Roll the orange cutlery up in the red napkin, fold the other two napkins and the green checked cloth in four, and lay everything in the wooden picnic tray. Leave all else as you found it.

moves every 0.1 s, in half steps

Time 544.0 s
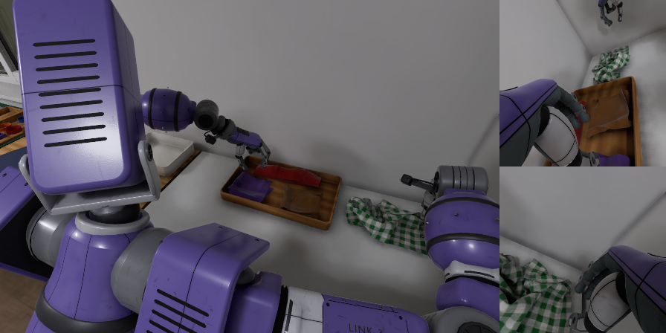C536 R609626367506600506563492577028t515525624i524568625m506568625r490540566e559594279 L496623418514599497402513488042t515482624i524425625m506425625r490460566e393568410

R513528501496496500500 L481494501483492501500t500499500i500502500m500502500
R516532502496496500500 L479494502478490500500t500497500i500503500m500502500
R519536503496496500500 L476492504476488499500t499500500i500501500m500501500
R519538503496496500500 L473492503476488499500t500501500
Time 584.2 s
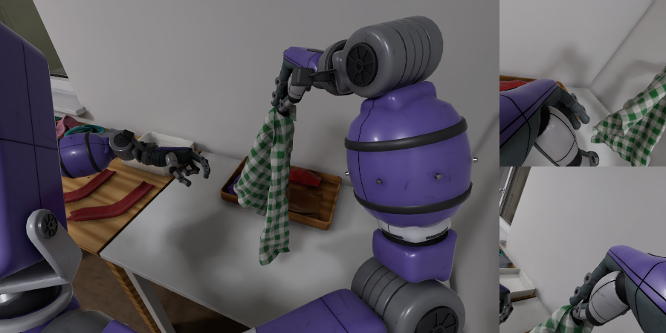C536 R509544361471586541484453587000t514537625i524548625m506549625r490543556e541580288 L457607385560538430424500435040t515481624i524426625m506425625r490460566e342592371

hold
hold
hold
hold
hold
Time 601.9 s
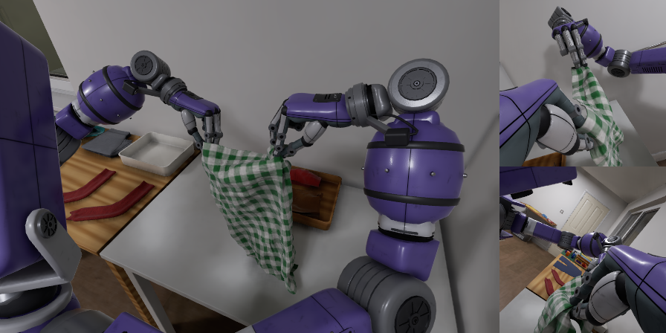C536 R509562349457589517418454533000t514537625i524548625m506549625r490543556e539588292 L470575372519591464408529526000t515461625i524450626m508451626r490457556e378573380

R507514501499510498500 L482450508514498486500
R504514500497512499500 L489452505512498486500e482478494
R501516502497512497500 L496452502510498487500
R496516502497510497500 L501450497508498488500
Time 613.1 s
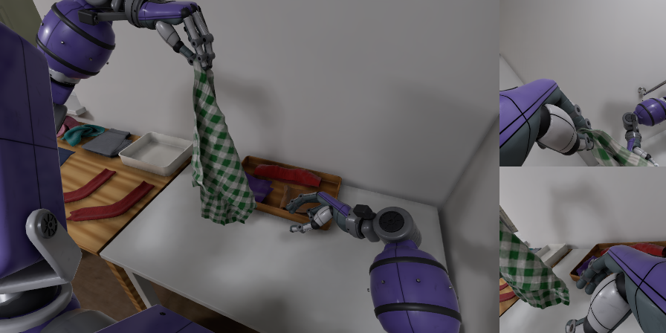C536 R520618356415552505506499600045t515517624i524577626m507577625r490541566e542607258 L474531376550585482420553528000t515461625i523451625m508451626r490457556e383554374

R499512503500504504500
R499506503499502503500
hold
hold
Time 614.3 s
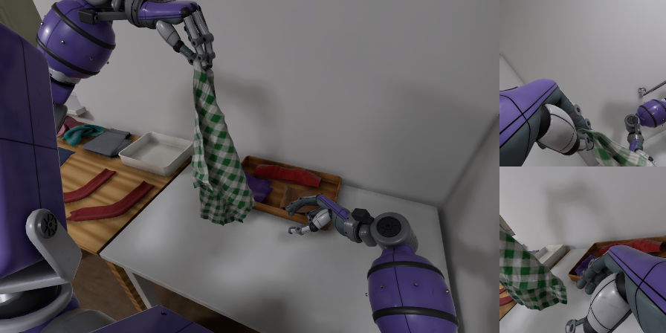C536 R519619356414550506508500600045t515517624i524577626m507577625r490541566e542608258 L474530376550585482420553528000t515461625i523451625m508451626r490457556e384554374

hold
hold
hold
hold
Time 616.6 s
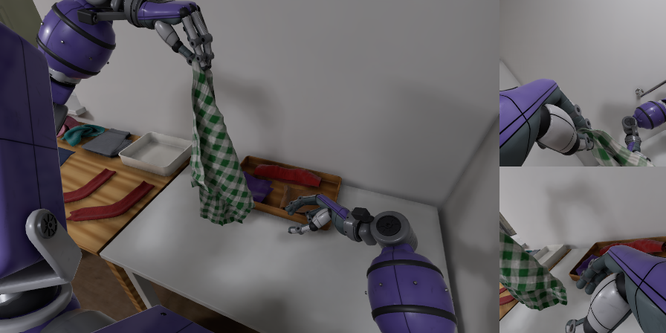C536 R519619357414550505506500600045t515517624i524577626m507577625r490541566e542609259 L474530375550585481421553531000t515461625i523451625m508451626r490457556e384554374

R497500508499488498500 L490502482499518498500
R495500509501486497500 L488502477498522496500
R493500509501486497500 L487502475498522496500
R493500509500484500500 L485502476498522496500
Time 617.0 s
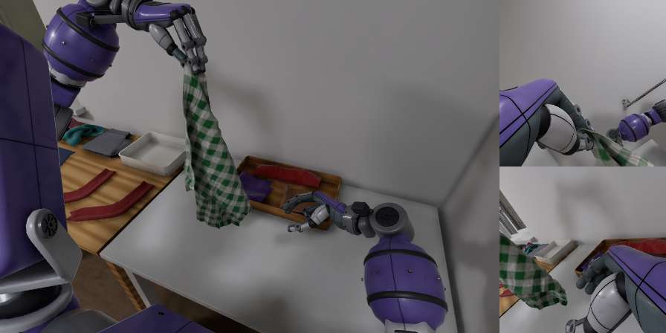C536 R518619358414551497496500600045t515517624i524577626m507577625r490541566e541611266 L471531370548583473428555541000t515461625i523451625m508451626r490457556e385556375

R493498509500484500500 L487502475497524497500
R494500511499484498500 L487502475497524497500e509504501
R494500511501486497500 L487502475497524499500e508504499
R491500510501486497500 L487502475497522499500e520512502
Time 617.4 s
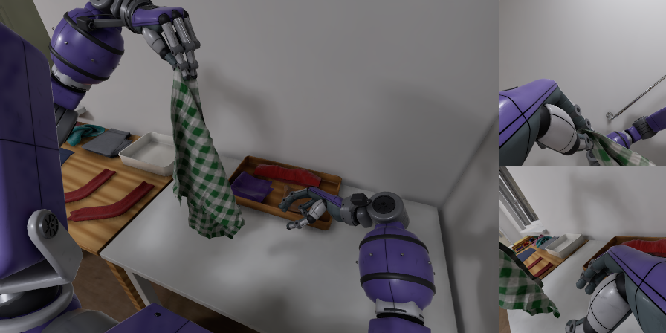C536 R517619360415552487485500599045t515517624i524577626m507577625r490541566e540612274 L468531365544582463437558552000t515461625i523451625m508451626r490457556e387558375

R491500510499484498500 L488502472497522497500e524518505
R493500509500484500500 L487502475497522497500e519516503
R493498509500486500500 L485502476497524497500e518510501
R493500509499486498500 L488502477497522499500e526514500
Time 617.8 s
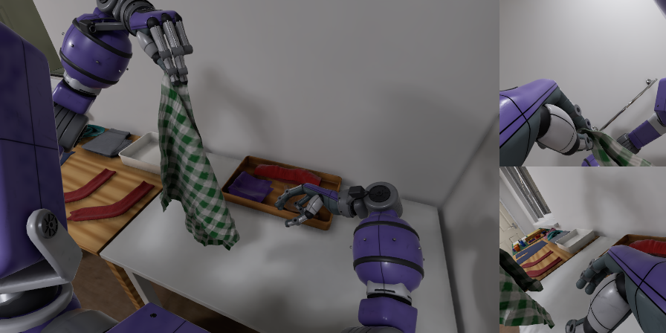C536 R515619362418552477473500596045t515517624i524577626m507577625r490541566e539611282 L465532359539580454448560561000t515461625i523451625m508451626r490457556e392561376

R495500509501488497500 L491500480497518499500e526514500
R496500506502490499500 L493502483497516499500e522512500
R497500503500492500500 L495502489499510498500
R497500503 L497500493500506500500
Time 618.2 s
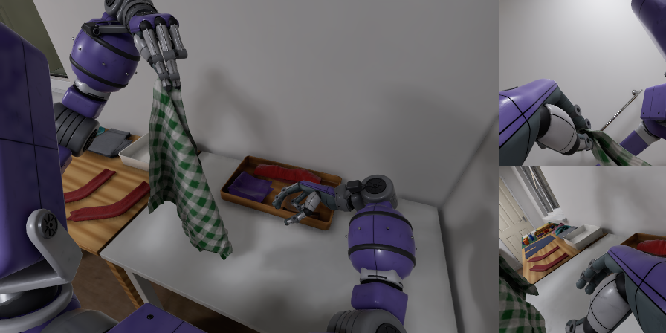C536 R514619363420553472466500594045t515517624i524577626m507577625r490541566e537611287 L463532355535579449455562565000t515461625i523451625m508451626r490457556e396564376

hold
hold
hold
L500500500
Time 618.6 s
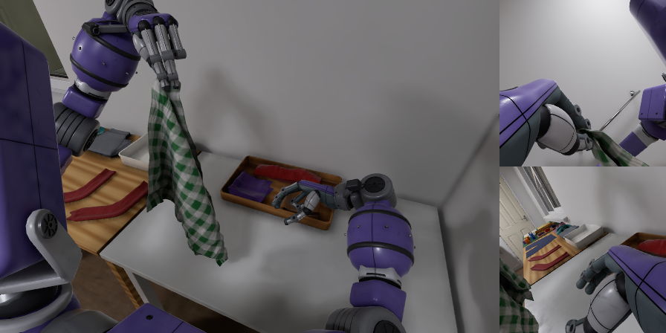C536 R514619363420553471465500594045t515517624i524577626m507577625r490541566e537611288 L463532354534579449456561566000t515461625i523451625m508451626r490457556e396564376

hold
hold
hold
hold
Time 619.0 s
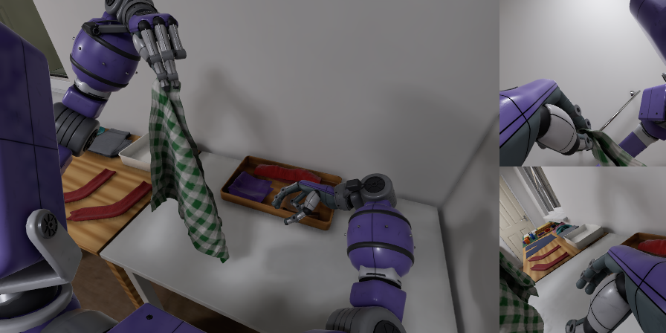C536 R514619363420553471465500594045t515517624i524577626m507577625r490541566e537611288 L463532354534579449456561566000t515461625i523451625m508451626r490457556e396564376

hold
hold
hold
hold
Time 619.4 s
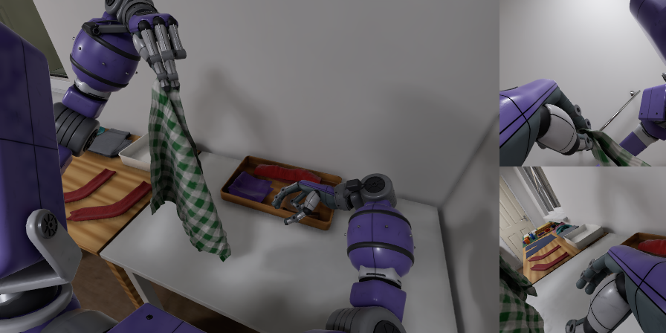C536 R514619363420553471465500594045t515517624i524577626m507577625r490541566e537611288 L463532354534579449456561566000t515461625i523451625m508451626r490457556e396564376

hold
hold
hold
hold
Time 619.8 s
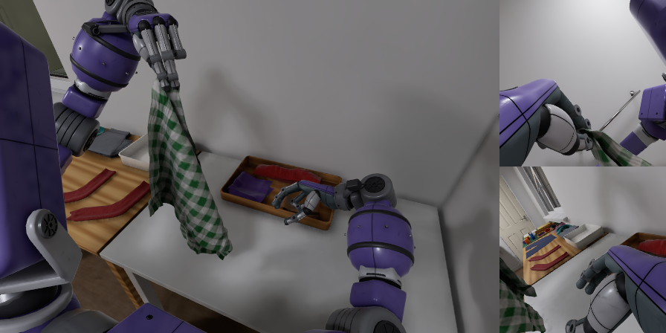C536 R514619363420553471465500594045t515517624i524577626m507577625r490541566e537611288 L463532354534579449456561566000t515461625i523451625m508451626r490457556e396564376

hold
hold
hold
hold
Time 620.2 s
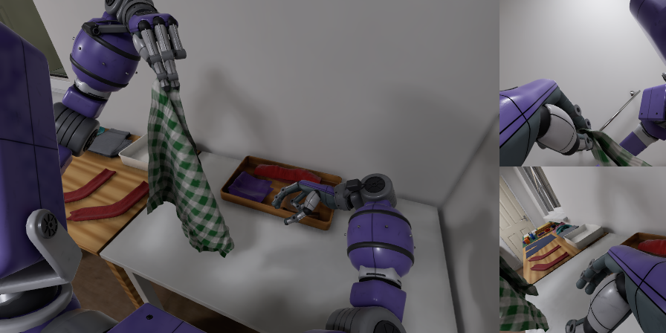C536 R514619363420553471465500594045t515517624i524577626m507577625r490541566e537611288 L463532354534579449456561566000t515461625i523451625m508451626r490457556e396564376

hold
hold
hold
hold
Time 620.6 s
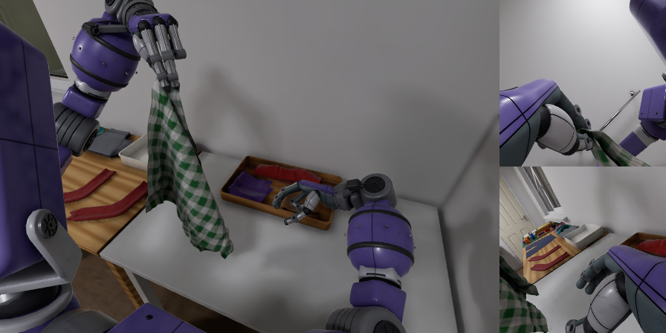C536 R514619363420553471465500594045t515517624i524577626m507577625r490541566e537611288 L463532354534579449456561566000t515461625i523451625m508451626r490457556e396564376

hold
hold
hold
hold
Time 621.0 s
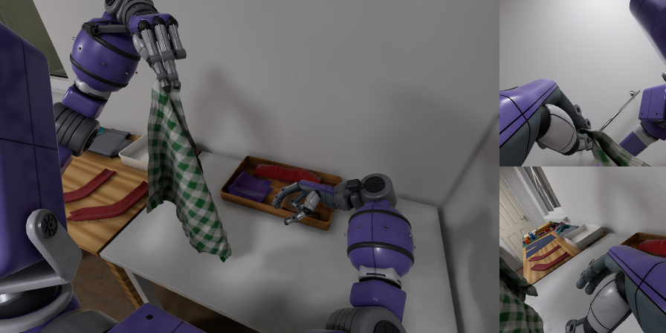C536 R514619363420553471465500594045t515517624i524577626m507577625r490541566e537611288 L463532354534579449456561566000t515461625i523451625m508451626r490457556e396564376

hold
hold
hold
hold
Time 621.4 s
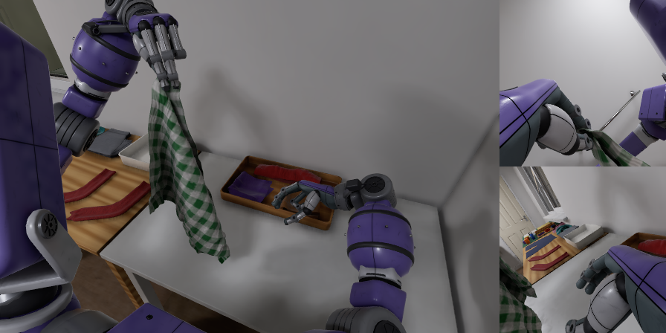C536 R514619363420553471465500594045t515517624i524577626m507577625r490541566e537611288 L463532354534579449456561566000t515461625i523451625m508451626r490457556e396564376

hold
hold
hold
hold
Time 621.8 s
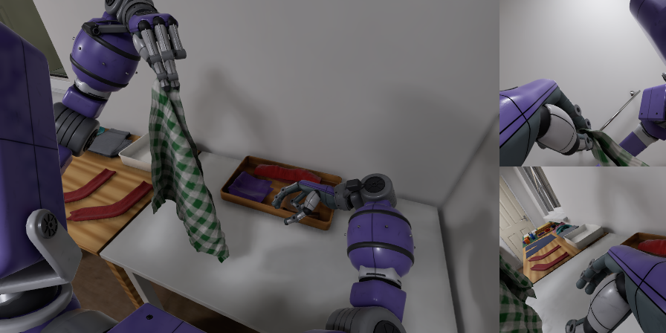C536 R514619363420553471465500594045t515517624i524577626m507577625r490541566e537611288 L463532354534579449456561566000t515461625i523451625m508451626r490457556e396564376

hold
hold
hold
hold
hold
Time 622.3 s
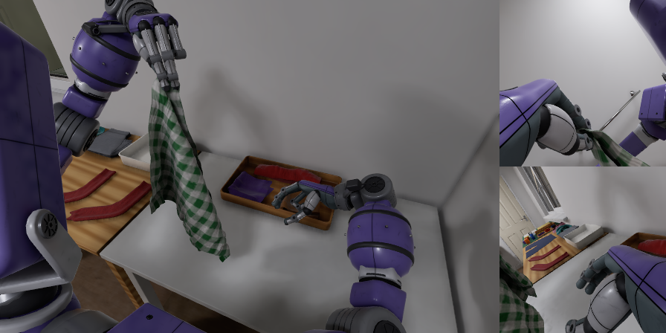C536 R514619363420553471465500594045t515517624i524577626m507577625r490541566e537611288 L463532354534579449456561566000t515461625i523451625m508451626r490457556e396564376

hold
hold
hold
hold
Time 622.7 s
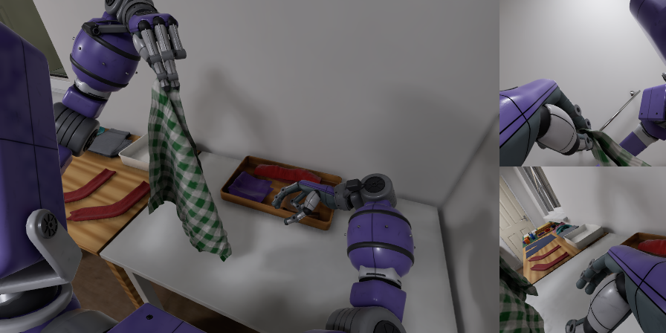C536 R514619363420553471465500594045t515517624i524577626m507577625r490541566e537611288 L463532354534579449456561566000t515461625i523451625m508451626r490457556e396564376

hold
hold
hold
hold
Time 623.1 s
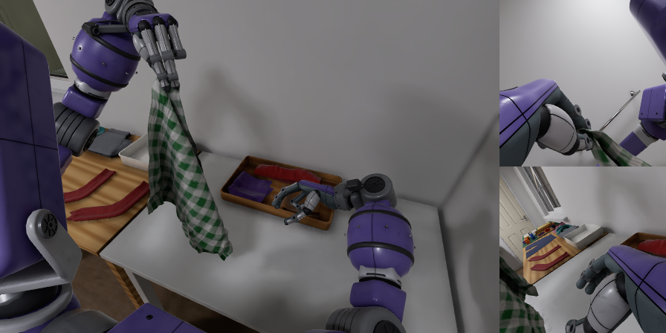C536 R514619363420553471465500594045t515517624i524577626m507577625r490541566e537611288 L463532354534579449456561566000t515461625i523451625m508451626r490457556e396564376

hold
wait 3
R497500499
R494500500
R489500500
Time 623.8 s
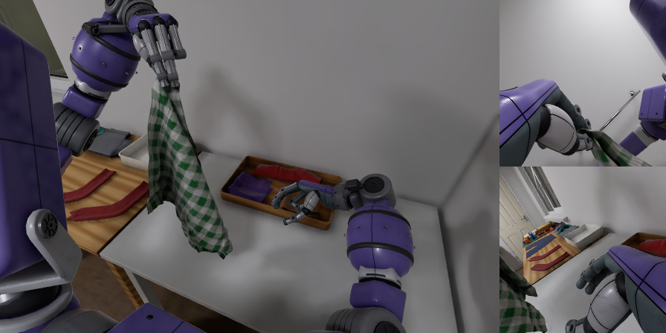C536 R514619363420553471465500594045t515517624i524577626m507577625r490541566e537611287 L463532354534579449456561566000t515461625i523451625m508451626r490457556e396564376

R483502501
R476502499500502500500
R471502499
R470502500500504500500
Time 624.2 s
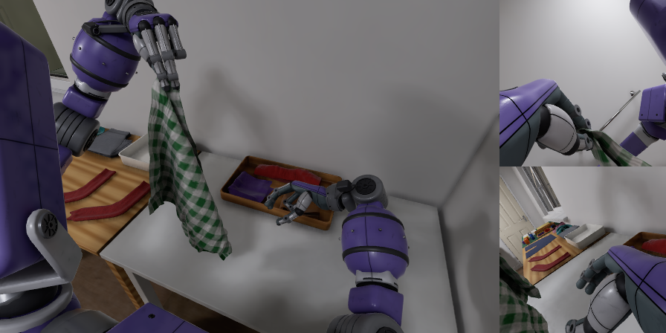C536 R509620363420553471466500594045t515517624i524577626m507577625r490541566e537612286 L463532354534579449456561566000t515461625i523451625m508451626r490457556e396564376

R470502502
R468502501
R468502501500502500500
R470504500500504500500
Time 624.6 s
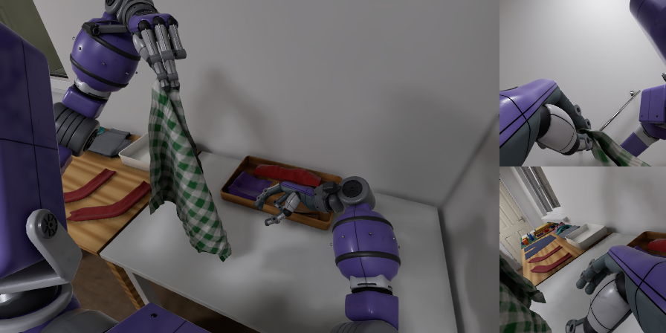C536 R502620363420553473468500595045t515517624i524577626m507577625r490541566e537614284 L463532354534579449456561566000t515461625i523451625m508451626r490457556e396564376

R471502499
R476502499
R480502500500502500500
R486500502
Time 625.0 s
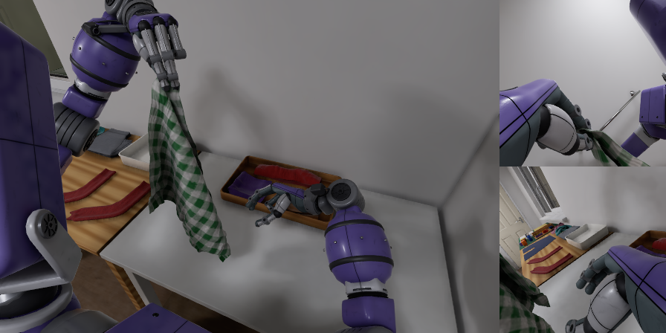C536 R496621363419553474470500595045t515517624i524577626m507577625r490541566e537615282 L463532354534579449456561566000t515461625i523451625m508451626r490457556e396564376

R492500501
R496500500
Re503494497
hold
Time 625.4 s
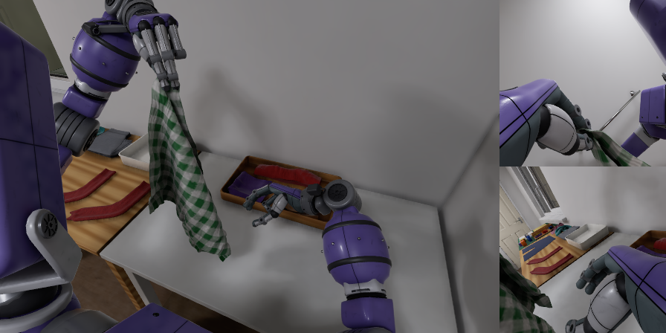C536 R495621363419553474470500595045t515517624i524577626m507577625r490541566e537615282 L463532354534579449456561566000t515461625i523451625m508451626r490457556e396564376

hold
hold
hold
R498500501t500503500i500497499m500498500
R494500500501502502500t500505500i500494499m500495500
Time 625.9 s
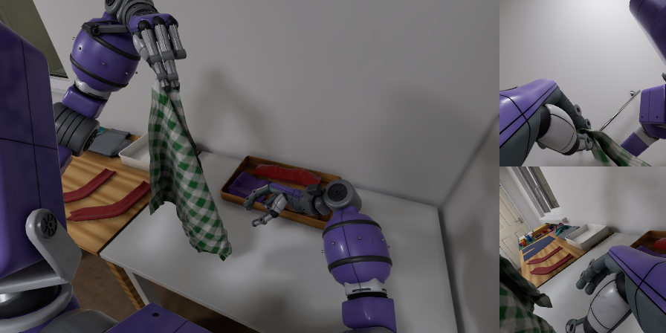C536 R495621363419553475470500595042t515518624i524575625m507576625r490541566e537615281 L463532354534579449456561566000t515461625i523451625m508451626r490457556e396564376

R489500500499502503500t500505500i500495500
R485502500500502504500t500504500i500496500m500495500
R478502500498504505500t500503500i500496500m500495500
R476502499498504505500t500503500i500497500
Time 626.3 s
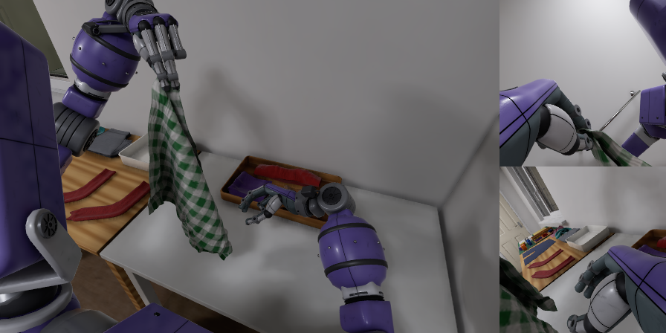C536 R491621364417550476472500596031t515523624i524569625m507569625r490541566e537616280 L463532354534579449456561566000t515461625i523451625m508451626r490457556e396564376

R473502498498504505500t500501500i500499500m500499500
R472502501499506507500t500507499i499497500m500497499r500500499
R472504501499506507500t499500500i500501500m500499500r500499500
R471502499499504507500t500505499i500497499m500497499r500500499
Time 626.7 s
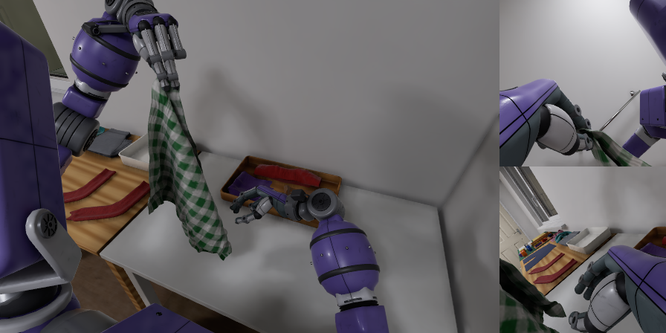C536 R485621364414546479476500597026t515527624i523568625m506567625r490540565e536618279 L463532354534579449456561566000t515461625i523451625m508451626r490457556e396564376

R473502498498504505500t500498501i500501501m500501501r500500501
R476502499498504505500i500501501
R477504497500504504500
R479506496500502504500m500501500
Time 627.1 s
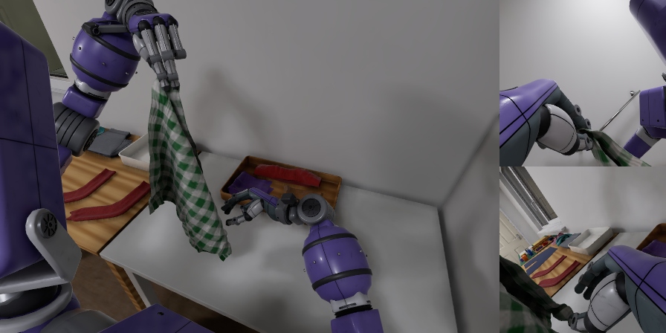C536 R479622363412543481479500598028t515525625i523568626m507568625r490540566e536620277 L463532354534579449456561566000t515461625i523451625m508451626r490457556e396564376

R483506496499502503500
R485508495
R487508495501502502500
R487506495
